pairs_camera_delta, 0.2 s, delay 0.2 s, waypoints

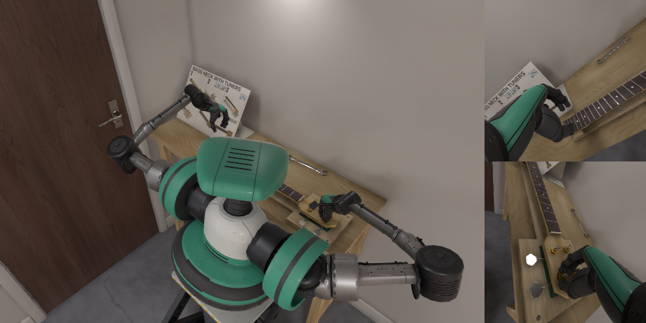R 309 209 1239, 0 75 66, -7 -65 75, 10, tips 14 35 124, 24 60 125, 5 59 125, -10 42 56, -22 41 51. L -99 -147 1411, -1 76 65, -68 47 -56, 33, tips 15 -23 124, 23 -71 125, 6 -71 125, -10 -40 66, -21 -39 60. Base. Camera 1890, 0 -76 -65

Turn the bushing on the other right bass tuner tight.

R: position x=-3 y=+1 z=+1 rotation rx=-0.2 ry=+36.7 rz=+32.2 grip=-10 thumb thumb_x=+3 thumb_y=+11 thumb_z=-4 index index_x=-2 index_y=-8 index_z=-3 middle middle_x=+0 middle_y=-6 middle_z=-2 ring ring_x=+0 ring_y=+0 ring_z=+0 little little_x=+1 little_y=-1 little_z=+1 | L: position x=+0 y=-1 z=-1 rotation rx=+0.1 ry=+0.4 rz=+0.3 grip=+1 thumb thumb_x=+0 thumb_y=+1 thumb_z=+0 index index_x=+0 index_y=+0 index_z=-1 middle middle_x=+0 middle_y=+0 middle_z=+0 ring ring_x=+0 ring_y=+0 ring_z=+0 little little_x=+0 little_y=+0 little_z=+0 | base forward=+0 left=+1 turn_left=+0.0
